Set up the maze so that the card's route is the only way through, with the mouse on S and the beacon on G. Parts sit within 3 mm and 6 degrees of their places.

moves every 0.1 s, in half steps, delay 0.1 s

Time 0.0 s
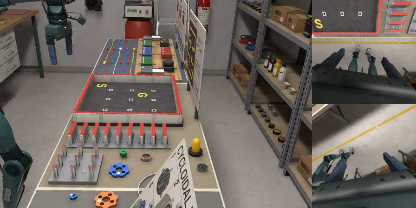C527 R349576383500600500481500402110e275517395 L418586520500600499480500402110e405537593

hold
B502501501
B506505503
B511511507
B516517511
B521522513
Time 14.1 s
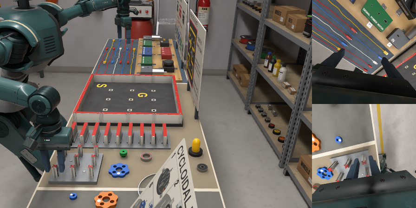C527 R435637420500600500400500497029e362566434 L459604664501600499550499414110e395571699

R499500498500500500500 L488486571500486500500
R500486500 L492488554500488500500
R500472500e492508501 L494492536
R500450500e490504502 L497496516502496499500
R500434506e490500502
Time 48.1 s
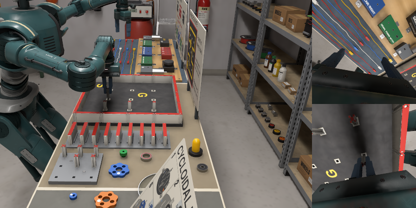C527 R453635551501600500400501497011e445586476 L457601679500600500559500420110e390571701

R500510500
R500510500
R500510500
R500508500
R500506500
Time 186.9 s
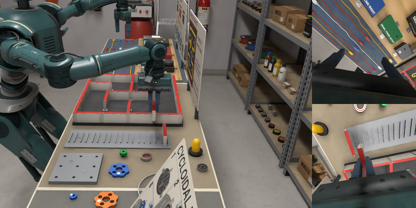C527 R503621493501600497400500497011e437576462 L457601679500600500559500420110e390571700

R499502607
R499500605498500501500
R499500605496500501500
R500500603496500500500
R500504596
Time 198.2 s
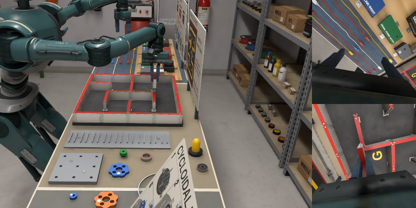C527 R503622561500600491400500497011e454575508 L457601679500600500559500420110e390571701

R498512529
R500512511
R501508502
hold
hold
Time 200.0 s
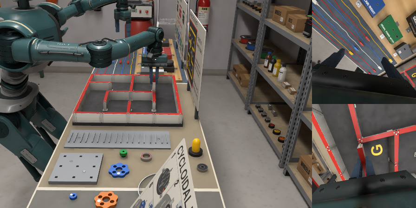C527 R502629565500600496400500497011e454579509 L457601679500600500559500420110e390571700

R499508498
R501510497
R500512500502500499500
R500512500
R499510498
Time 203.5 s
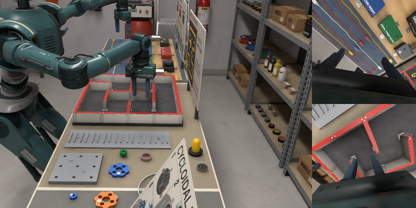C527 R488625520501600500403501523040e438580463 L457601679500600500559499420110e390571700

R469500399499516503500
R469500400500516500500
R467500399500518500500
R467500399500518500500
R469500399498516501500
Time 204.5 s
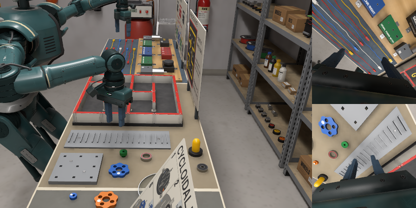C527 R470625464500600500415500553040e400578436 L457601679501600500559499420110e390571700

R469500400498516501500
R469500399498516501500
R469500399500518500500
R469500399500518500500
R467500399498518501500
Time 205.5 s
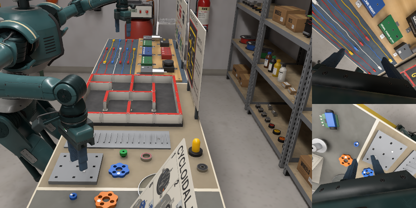C527 R452625408500600500437500578040e381574432 L457601679501600500559499420110e390571700

R469500399500516500500
R471502400500516500500
R471504400498516501500
R475518422498516501500
R482534441498514501500
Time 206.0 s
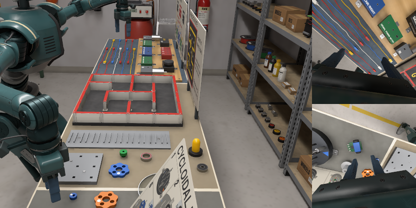C527 R444627382500600501450499586040e389576433 L457601679501600500559499420110e390571700

R492538467
R500536487
R502526499
R503514501
R500506500
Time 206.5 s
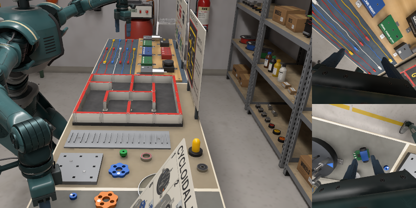C527 R443635378500600500452500588040e393578434 L457601679501600500559500420110e390571700

R500502500
hold
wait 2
R500516500
R499534503
R499538503
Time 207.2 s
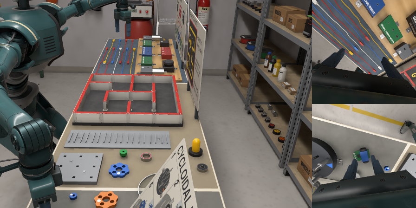C527 R443638378500600500452500588040e393579434 L457601679501600500559500420110e390571700

R500528500
R502516499
R500508500
hold
hold
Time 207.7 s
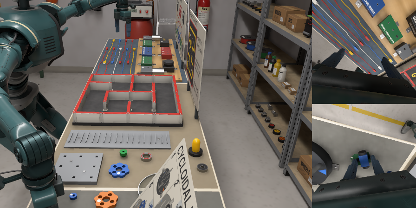C527 R443643378500600500452500588040e393580434 L457601679501600500559500420110e390571701

R500500500500500500460
hold
hold
hold
hold
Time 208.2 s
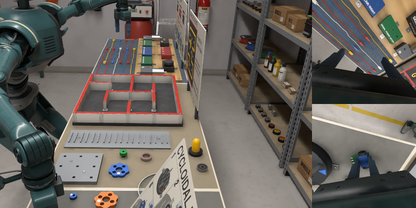C527 R443643378500600500452500588023e393580434 L457601679500600500559500420110e390571700

hold
R500498500
R500488500
R500474500
R500454500
R500438500
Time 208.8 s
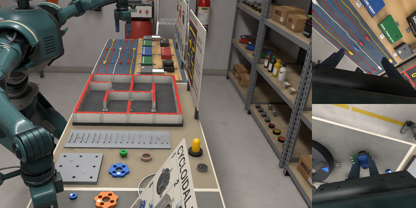C527 R443638378500600500452500588023e393578434 L457601679500600500559500420110e390571700

R498436501
R500444500
R500460500
R501474502
R500488500
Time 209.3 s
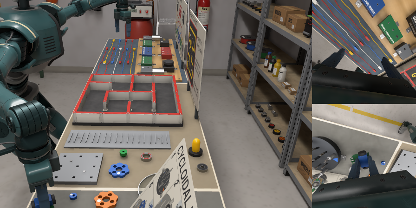C527 R443624378500600500452500588023e393576434 L457601679500600500559500420110e390571701

R500496500
hold
hold
R502500523500496500500
R505500547499492498500
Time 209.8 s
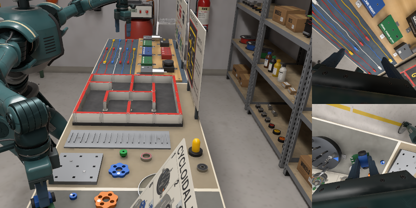C527 R443624380500600500451500587023e390576434 L457601679500600500559500420110e390571701

R505498577500488500500
R505498600502484499500
R508500612502484499500
R505500611503484501500
R506500613503482501500
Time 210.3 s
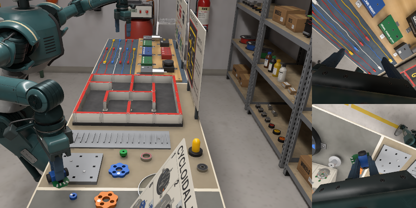C527 R445624406500600499439501580023e374571433 L457601679500600500559500420110e390571701

R507500611503484501500
R507500611502484499500e489502500
R506500613502482499500
R504498609500484500500
R504500609501484502500
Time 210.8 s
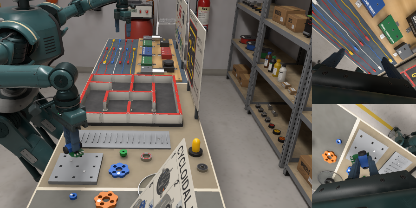C527 R446624436500600499428501569023e371570433 L457601679500600500559500420110e390571701

R505500611503482501500
R503500612502482499500
R501500611500484500500
R500500609500484500500
R500498609502484499500
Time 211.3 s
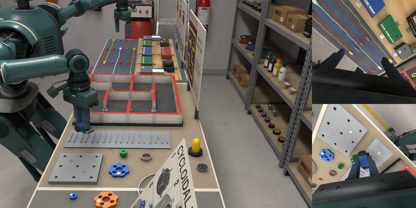C527 R447624466501600499417501556023e379573432 L457601679500600500559500420110e390571701

R498500610503484501500
R499500611501482502500
R498500610500482500500e588522518
R496500608500484500500e590516524
R494500609500484500500e599522538
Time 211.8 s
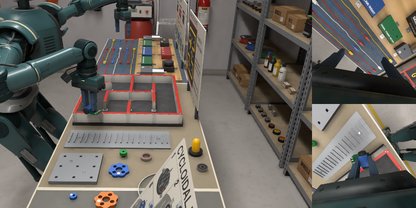C527 R446623496501600499410501543023e402579437 L457601679500600500559500420110e390571701

R494500609500484500500e604526549
R492500610503484501500e601520558
R492498610502482499500e601516571
R492500610502482499500e597512581
R490500610500484500500e592492587
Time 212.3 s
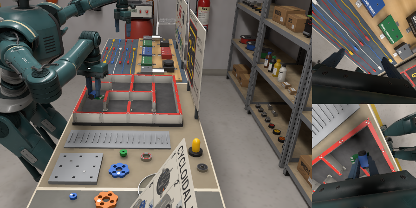C527 R444623527501600500404501527023e430584454 L457601679500600500559500420110e390571700

R489498607500484500500e582484593
R489498609502484499500e571490599
R489500609503484501500e560476604
R489500607501484502500e551472603
R487500609502482499500
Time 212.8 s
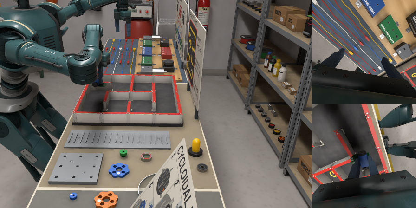C527 R441623557500600499401500512023e449578483 L457601679500600500559500420110e390570700

R487498607502482499500
R487500607502484499500
R488504599502486499500
R490512587502488499500
R494534558
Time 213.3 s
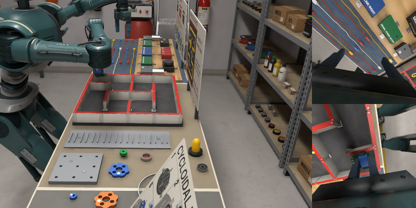C527 R437624584501600500400501498023e454578511 L457601679500600500559500420110e390571701

R497554527
R498552507
R500538500
R502524499
R502514499
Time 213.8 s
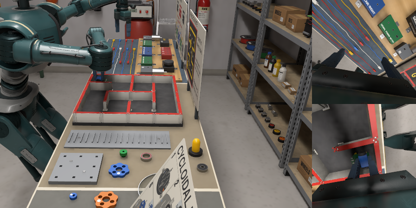C527 R437636588501600500400501497023e454584514 L457601679501600500559500420110e390571700

hold
hold
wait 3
R500506500
R500510500
R500512500
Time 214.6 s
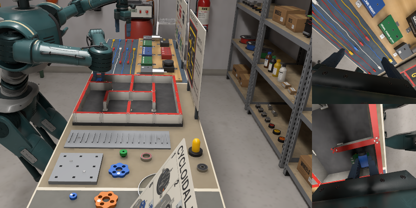C527 R437637588501600500400501497023e454585514 L457601679501600500559500420110e390571700

R500510500
R500510500
R500508500
hold
hold
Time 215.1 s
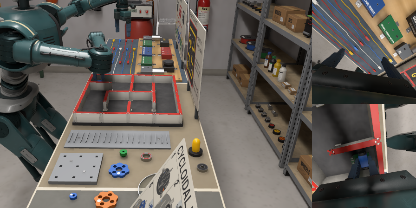C527 R437640588501600500400501497023e453586514 L457601679501600500559500420110e390571700

hold
R500502500
R500504500
hold
hold
hold
R500500500
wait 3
R500500500500500500510
R500500500500500500508
hold
hold
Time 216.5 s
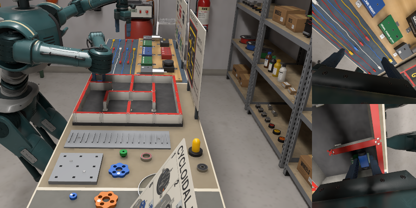C527 R437640588501600500400501497031e453586514 L457601679500600500559500420110e390571700

R500494500
R500482500
R500462500
R500438500
R499422503
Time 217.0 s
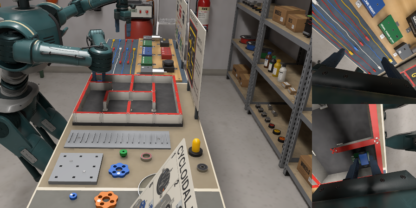C527 R437634588501600500400501497031e454582514 L457601679500600500559500420110e390571700

R499426503
R500440500
R502460499
R500476500
R500490500
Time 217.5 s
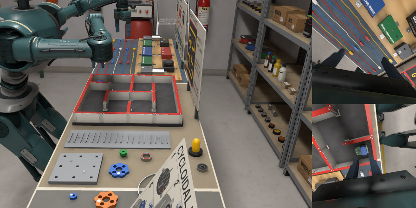C527 R437618588501600500400501497031e454574515 L457601679500600500559500420110e390571700

hold
R500500500
hold
B500499500
B502495500
B506488500
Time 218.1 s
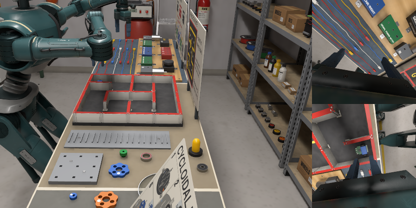C527 R437617588501600500400501497031e454574515 L457601679501600500559499420110e390571700

B510481500
B512476500
B514472500
B515469500
B516466500
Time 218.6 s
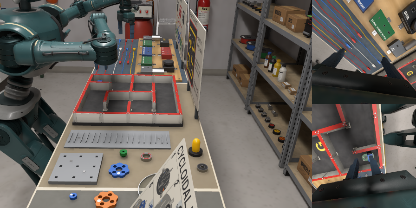C527 R444617574501600500400501497031e462574501 L464601665501600500559499420110e397571686

B516467500
B515468501
B514472501
B512476500
B509481500
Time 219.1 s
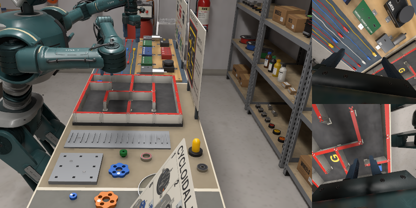C527 R453617558501600500400501497031e470574485 L472601649500600500559500420110e405571670

B506488500
B503495500
hold
hold
hold
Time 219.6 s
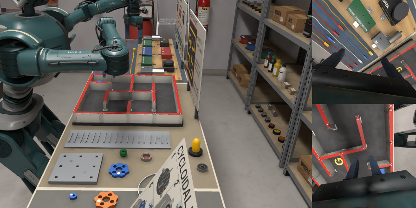C527 R454617555501600500400501497031e472574482 L474601646500600500559500420110e407571667

hold
R513500484500500500517
R530502465
R548502446
R560502431
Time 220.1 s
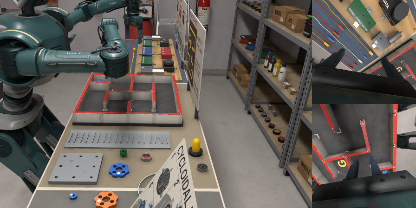C527 R460617548501600500400501497031e472574474 L474601646501600500559499420110e407571667

R566502424
R569502421
R567502422
R568502424
R568504424
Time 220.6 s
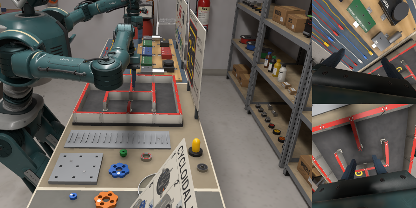C527 R479618526501600500400501497048e468576452 L474601645501600500559499420110e407571667

R569504421
R568502424
R570502423
R568502424
R567502422
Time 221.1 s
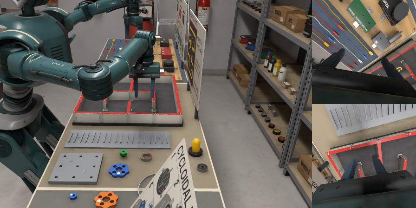C527 R498619505500600500400500497048e462576439 L474601646501600500559499420110e407571667

R567502422
R568502424
R570502423
R568502424
R569502421
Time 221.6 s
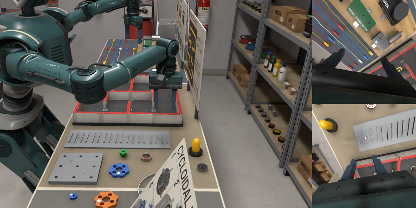C527 R516619484500600500400500497048e460576435 L474601646501600500559500420110e407571667

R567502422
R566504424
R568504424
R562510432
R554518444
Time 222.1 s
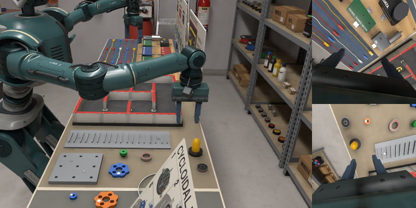C527 R534621462500600500400500497048e463574440 L474601645501600500559500420110e407571667

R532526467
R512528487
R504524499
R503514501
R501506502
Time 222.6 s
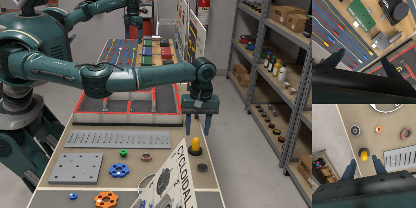C527 R539627458500600500400500497048e465576444 L474601645501600500559500420110e407571667

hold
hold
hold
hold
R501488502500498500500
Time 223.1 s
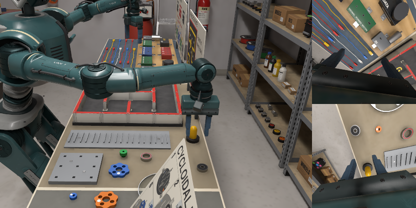C527 R539627458500600500400500497048e465576443 L474601645500600500559500420110e407571667

R500478504500494500500
R500476511500484500500
R499482515500472500500
R501488519500466500500
R501494521500466500500
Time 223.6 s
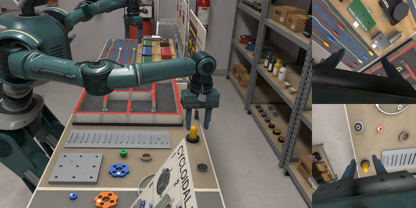C527 R539622461500600500402500478048e465574445 L474601645500600500559500420110e407571667

R500496523500468500500
R500498523500468500500
R500498523500466500500
R500500523500466500500
R500502523500468500500
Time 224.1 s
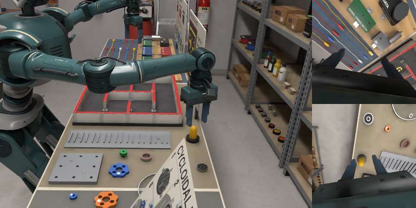C527 R539621467500600500414500449048e466574447 L474601646500600500559500420110e407571667

R501504525500468500500
R500506523500468500500
R499510522500470500500
R500518517500480500500
R499526515
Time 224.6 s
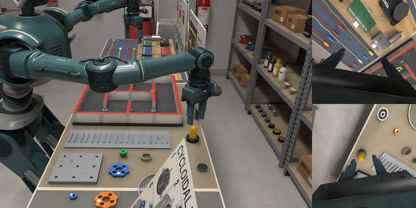C527 R539624473500600500431500427048e467575450 L474601645501600500559500420110e407571667

R501522508
R501512502
hold
R499502498
hold
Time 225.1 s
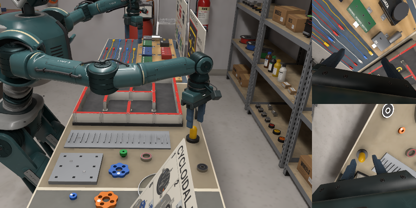C527 R539627474500600500431500427048e467576450 L474601645501600500559500420110e407571667

R500500500
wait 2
R500504513
R499510522
R499522520
R500532513
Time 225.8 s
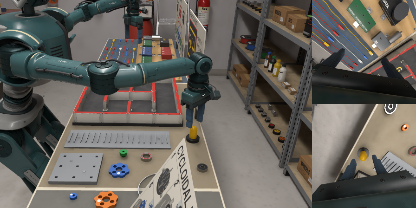C527 R539630478500600500431500427048e468578451 L474601646501600500559500420110e407571667

R500540506
R498542501
R500536500
R500524500
R500512500
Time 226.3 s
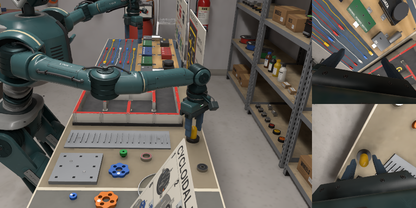C527 R539639479500600500431500427048e468582452 L474601645500600500559500420110e407571667

R500504500
R500502500
R500502500500500500460
R500500500500500500460
R500500500500500500460
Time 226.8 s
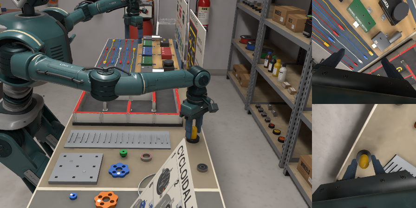C527 R539640478500600500431500427034e468582452 L474601645501600500559500420110e407571667

R500500500500500500466
hold
hold
R500498500
R500488500
R500474500
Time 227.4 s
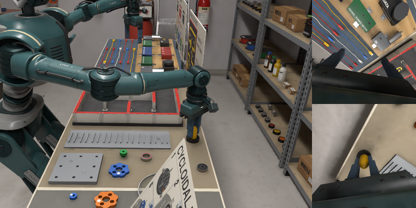C527 R539639478500600500431500427025e468582452 L474601645500600500559500420110e407571667

R500452500
R500436500
R500432500
R500440500
R500456500
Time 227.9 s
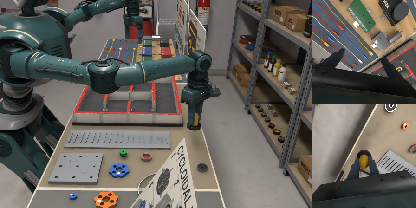C527 R539624478500600500431500427025e468575452 L474601645500600500559500420110e407571667

R501472502
R501486502
hold
hold
R479500506
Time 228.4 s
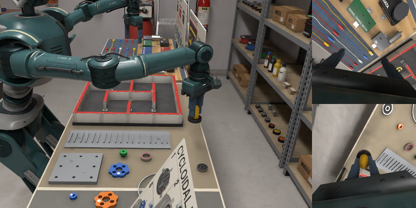C527 R539620479500600500431500427025e468573453 L474601645500600500559500420110e407571667

R455500512
R429500520
R408500528501500502500
R399500533
R401500537
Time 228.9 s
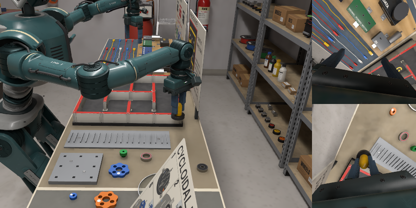C527 R519620485501600500431501427025e461575437 L474601645500600500559499420110e407571667

R405500544
R405500550
R410500557
R417500565
R428500576
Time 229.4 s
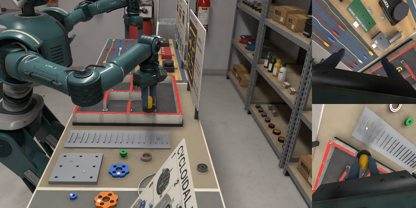C527 R494620499501600500431501427025e459577433 L474601645500600500559500420110e407571667

R440500586
R458500593
R471500600
R485500604e535488589
R496500604e530486593
